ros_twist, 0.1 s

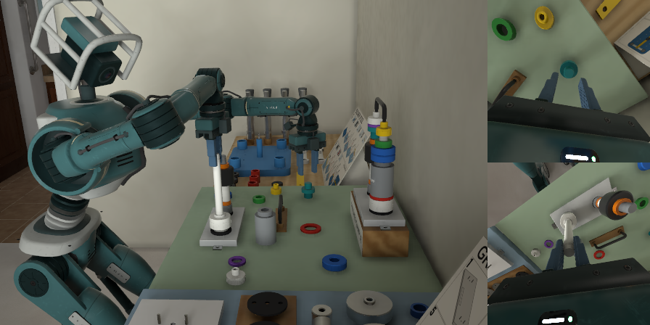R 373 -60 221, 0 1 -100, 29 96 1, 19. L 620 236 93, 0 0 -100, 87 50 0, 40. Base. Camera 577 -1297 596, -10 95 -29, 99 9 -5

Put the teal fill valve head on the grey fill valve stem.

right_twist: {linear: {x: 0.000, y: 0.000, z: 0.000}, angular: {x: -0.02, y: 0.02, z: -2.19}}
right_gripper: {position: 0.000}
left_twist: {linear: {x: 0.000, y: 0.000, z: 0.000}, angular: {x: 0.00, y: 0.00, z: 0.00}}
left_gripper: {position: 0.040}
cmd_vel: {linear: {x: 0.000, y: 0.000}, angular: {z: 0.00}}
